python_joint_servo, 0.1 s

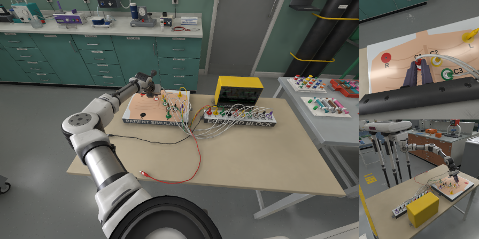R joints -36 89 99 70 -82 -45 -20, 991 -29 906, 55 -21 -80, -32 -95 3, 11. Torso joints 676. Base. Camera 247 -17 1466, 66 -15 -74, -22 -98 0
arm.servo_j([-0.631, 1.550, 1.736, 1.214, -1.430, -0.792, -0.346])
arm.gripper.move(0.011)
torso.move(0.676)
base.move(0.000, 0.000, 0.000)

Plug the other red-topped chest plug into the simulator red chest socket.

arm.servo_j([-0.633, 1.546, 1.738, 1.215, -1.427, -0.790, -0.344])
arm.gripper.move(0.000)
